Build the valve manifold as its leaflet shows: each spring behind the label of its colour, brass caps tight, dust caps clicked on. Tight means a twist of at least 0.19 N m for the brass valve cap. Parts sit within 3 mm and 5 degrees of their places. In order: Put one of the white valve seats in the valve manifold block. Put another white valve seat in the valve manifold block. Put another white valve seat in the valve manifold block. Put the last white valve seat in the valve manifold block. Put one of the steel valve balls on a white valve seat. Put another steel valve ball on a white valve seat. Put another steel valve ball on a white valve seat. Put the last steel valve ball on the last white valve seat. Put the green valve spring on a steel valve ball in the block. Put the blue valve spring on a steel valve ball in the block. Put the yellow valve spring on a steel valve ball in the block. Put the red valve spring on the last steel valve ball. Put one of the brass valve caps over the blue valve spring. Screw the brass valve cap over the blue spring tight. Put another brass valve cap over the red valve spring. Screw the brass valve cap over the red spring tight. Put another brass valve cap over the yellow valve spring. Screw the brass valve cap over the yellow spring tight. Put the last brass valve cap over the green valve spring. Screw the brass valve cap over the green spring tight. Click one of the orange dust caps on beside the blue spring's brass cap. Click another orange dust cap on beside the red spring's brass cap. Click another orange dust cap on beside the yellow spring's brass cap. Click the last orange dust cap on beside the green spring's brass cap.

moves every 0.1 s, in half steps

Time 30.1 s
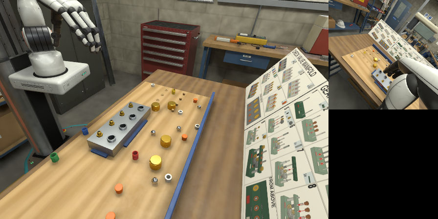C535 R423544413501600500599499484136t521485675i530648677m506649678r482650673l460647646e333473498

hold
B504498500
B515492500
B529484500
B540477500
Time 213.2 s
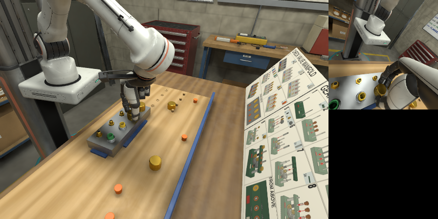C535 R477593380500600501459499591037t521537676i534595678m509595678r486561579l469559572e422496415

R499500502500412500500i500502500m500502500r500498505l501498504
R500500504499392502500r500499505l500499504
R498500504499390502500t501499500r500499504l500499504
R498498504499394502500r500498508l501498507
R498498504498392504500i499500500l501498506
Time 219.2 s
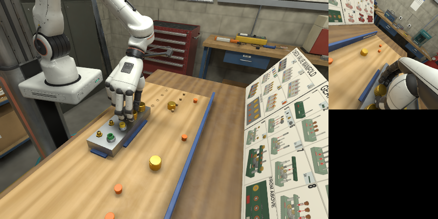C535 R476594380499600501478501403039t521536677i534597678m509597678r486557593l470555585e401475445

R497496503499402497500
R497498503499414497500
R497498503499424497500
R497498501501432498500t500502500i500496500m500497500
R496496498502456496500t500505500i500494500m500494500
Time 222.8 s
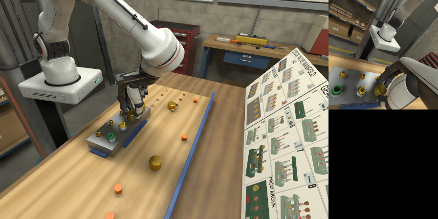C535 R477593380500600500437500578030t516541676i535591678m509593678r485561580l469559573e424498417

R499496502500484500500t499499500i500501500m500502500
R499498502500488500500t499498500i500501500m500502500
R499498502500492500500t500496500i500503500m500504500
R502484505500490500500i500503499
R509466510500486500500t500500499i499500499m500500499
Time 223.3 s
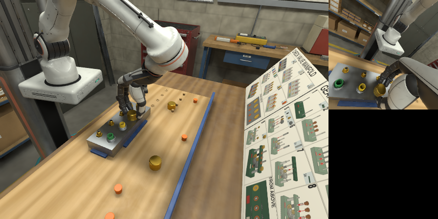C535 R478592380500600501429499570038t515537676i536595678m509597679r485561580l469559573e425497418

R531460529498472499500t502498500i499504500m500502500r500498503l501498503
R557470549499456502500t504498500r501499505l500499505
R576482566499444502500t504497501i499503500m500502500r501496507l501496506
R579492569499442502500t503499501r501498508l500498507
R579496569500442500500t502499501r500499507l500499506
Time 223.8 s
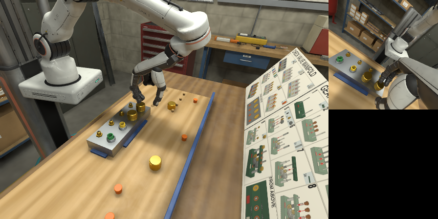C535 R493585393500600500407500537043t519534676i534598678m509599678r487557588l469555579e434500428

R579498569500440500500r499501505l500501504
R579500569500440500500t501500500r499500503l501500503
R576500566498444499500
R565498556499454497500
R546498540499466497500
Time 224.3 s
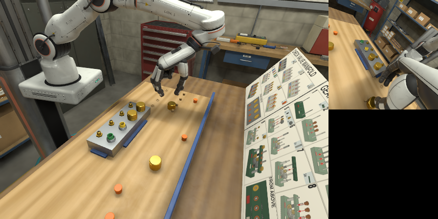C535 R511586410499600500401499489043t521534677i534598678m509599678r486557593l470555585e445508442

R524498519501480498500
hold
R500498500
hold
hold
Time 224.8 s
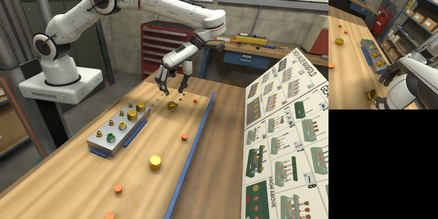C535 R516586414500600500403500477043t521534677i534598678m509599678r486557593l470555585e446510444

hold
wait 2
R496498498
R497500497
hold
hold
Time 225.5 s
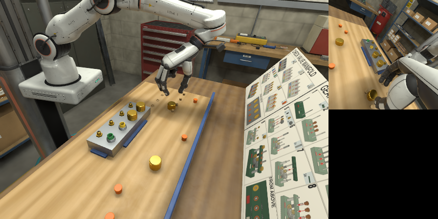C535 R516586413500600500403500477043t521534677i534598678m509599678r486557593l470555585e446509444

hold
R496530500
R496562498
R498572499
R498556499
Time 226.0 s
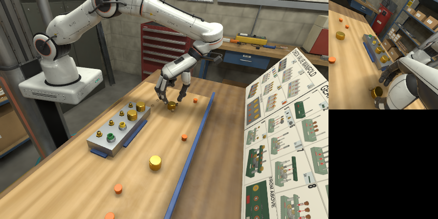C535 R516596413499600500403499477043t521534677i534598678m509599678r486557593l470555585e448512443

R497536501
R498520499t500503500i500498500m500497500
R498510499t500505500i500496500m500495500
Rt500505500i500496500m500495500
Rt500505500i500496500m500495500
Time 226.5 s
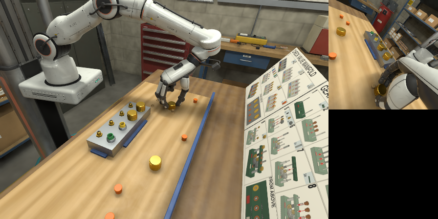C535 R516603413499600500403500477035t521538677i534595678m509594678r486557593l470555585e449513443

Rt500505500i500496500m500495500
Rt500499500i500496500m500499500
Rt500502499i499500500m500498499
Rt501508498i499498499m500496498r500500499l500500499
Rt501514497i499496499m500494498r500500496l501500496
Rt501515497i500495499m500493498l501501496
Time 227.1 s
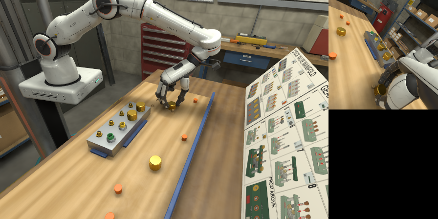C535 R516603413500600500403500477031t521541677i533592678m509592678r486557591l470555582e449513443

R497496501i500494499r500500496l501501496
R496478498500492500500i499494498r500500496l501501496
R495456496500482500500m500492497r500501496
R484436487500466500500t501515496i499493498r500501496l501501497
R470432474500450500500r500501496l500501497
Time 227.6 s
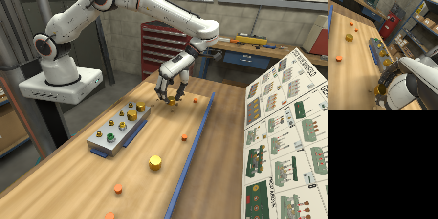C535 R515595412500600501407500464030t521541677i534592678m509592678r486558585l470557577e445507445

R457440458500442500500r500501496l500501497
R447454447499438502500r500501496l500501497
R438470441497440501500
R437480440498440499500r499502498l500501498
R436486437499440502500
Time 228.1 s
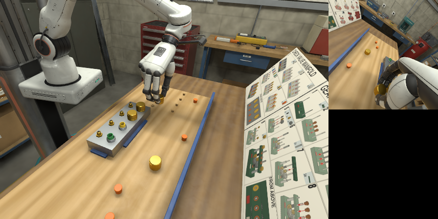C535 R499584396500600501446501416030t521541677i534592678m509592678r486560580l469559573e421484447

R436492437497442501500
R436496437498442499500
R435496439498440499500
R435496439497440501500
R435498439498442499500
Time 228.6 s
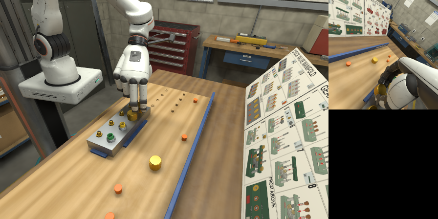C535 R485584380499600501494501400030t521541677i534592678m509592678r486560580l469559572e396473447

R434498437498440499500
R437500440498442499500
R446502448498452499500
R461504464499466497500
R478502480497482497500
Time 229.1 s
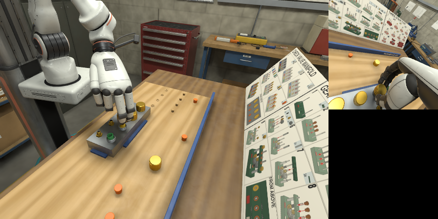C535 R470585365499600501542501409030t521541677i534592678m509592678r486560580l469559572e382470450

R491500492
hold
hold
hold
hold
hold
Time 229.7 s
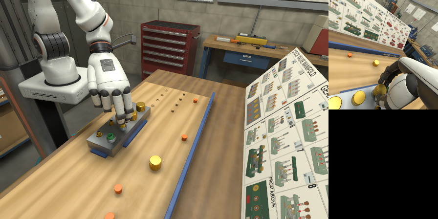C535 R470585365500600500542500409030t522541677i534592678m509592678r486560580l469559572e382470450

R499498502
hold
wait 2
R499514502
R499528502
R499532502
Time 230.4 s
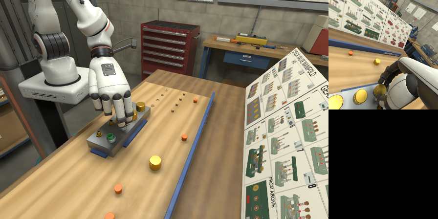C535 R470589365500600500542500409030t522541677i534592678m509592678r486560580l469559572e383471449

R500522500500498500500
R497514501
R497508501500504500500
R499502502500528500500
R499500502500552500500
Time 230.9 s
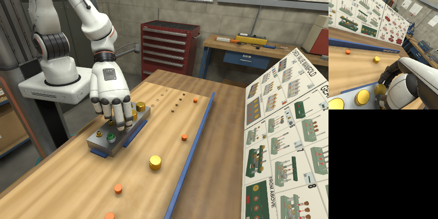C535 R470592365500600500536500407030t522541677i534592678m509592678r486560580l469559572e386471447

R499500502499562502500
R500500500499574502500
R500498500499588502500
R500498500499596502500
R500500500501600503500
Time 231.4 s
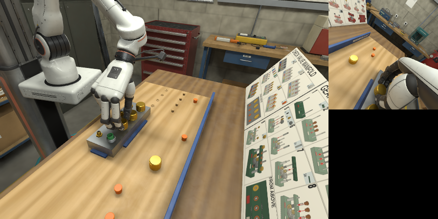C535 R470592365501600499463500407030t522541677i534592678m509592678r486560580l469559572e400475442

R500498500502602501500
R498498499502606501500
R498500499502610501500
R498500499502610501500
R498498499502608501500
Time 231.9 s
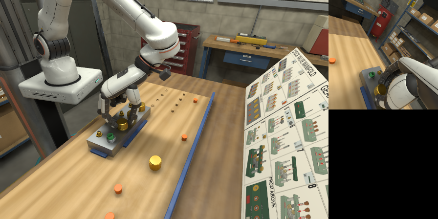C535 R471592365500600499400500491030t521541677i534592678m509592678r486560580l469559572e420489428

R498500499502610501500
R498500499501608498500
R498498499502608496500
R498498499502606496500
R498500499502604496500
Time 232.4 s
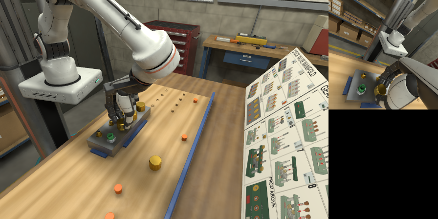C535 R471592365498600499439500579030t521541677i534592678m509592678r486560580l469559572e424501411

R498498499502592496500t500510498i499496499m499494498r500501499
R497498501502556496500t500503500i500499500m500498500r500501500
R499498502500522496500t500499500i500501500m500501500r500499500
R499498502500506496500t500499500i500502500m501502500r500499500
Rt500498500i500502500m500502500
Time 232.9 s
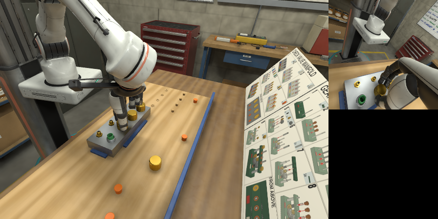C535 R471592365499600500471500596034t521539677i534594678m509594678r486560580l469559572e419500408

Rt500498500i500502500m500503500
R497498501500490500500t500497500i500503500m500503500
R497498501500454500500i500502500r500499502l500499502
R501500503500418500500r500496504l501496504
R503500503500398500500r500498508l501497507
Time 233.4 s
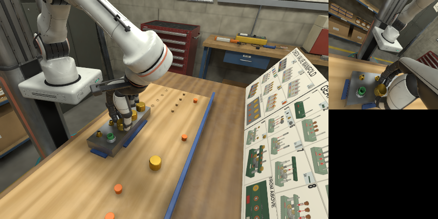C535 R471592365501600500442500581040t521536677i534596678m509597678r486558582l469557574e422501410

R500498504499394502500i499500500l501499505
R498496504498392504500r500499505l501500503
R498496504498392504500r500500503l501500502
R499496502498390504500r500500503l500500502
R497496503499392502500r500500503l500500502
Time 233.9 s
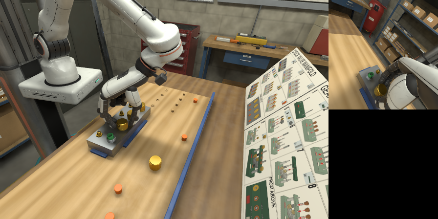C535 R471593365500600501401501484040t521536677i533597678m510597678r486557590l469556581e422492425

R497496503499392502500r500500503l500500503
R497496503497392501500
R498496504498394499500r500501502l501500503
R498496504498396499500
R498496504498396499500
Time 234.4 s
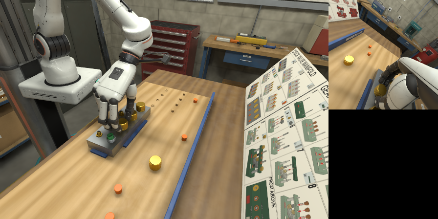C535 R470593365499600501460500408040t521536677i533597678m510597678r486557594l470555585e404477440

R497496503501400498500
R497496503501408498500
R497496501499424497500
R497498501499430497500
R497496501500444496500t501506500i500496500m499494500
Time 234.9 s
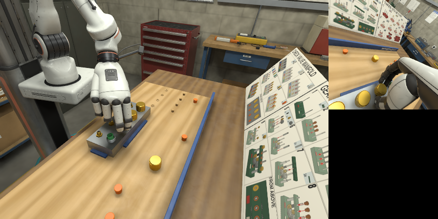C535 R470593365498600501535501406040t521536677i533596678m509597678r486557594l470556585e387471446

R498496499500470496500
R498496499499490497500t500506500i500496500m500494500
Rt500501499i500499500m500498499
Rt500506498i500498499m500496498r500500498l500500499
Rt501512497i499495499m500494497r500500496l500500496
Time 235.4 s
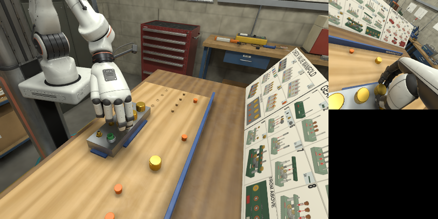C535 R470593365499600500543500410032t522540676i534593678m509593678r486557593l470556584e385471447

Rt501516496i499493498m500492497r500500496l501500496
R499498502500512500500r500500496l501501496
R500498500500536500500i499493498m499492497r500500496l501501496
R500498500500556500500r500500496
R500498500498566499500r500501496l500501497
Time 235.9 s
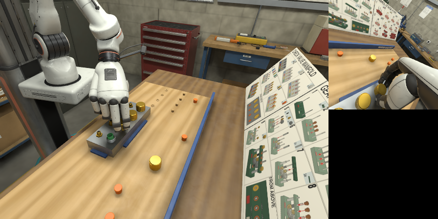C535 R470593365500600501514501401030t521542676i534593678m508592678r486557586l470557578e388471446

R500498500497580501500r499501496l500501497
R500498500499592502500
R501498498501598503500r499501496l500501497
R501498498501602503500
R501498498501604503500
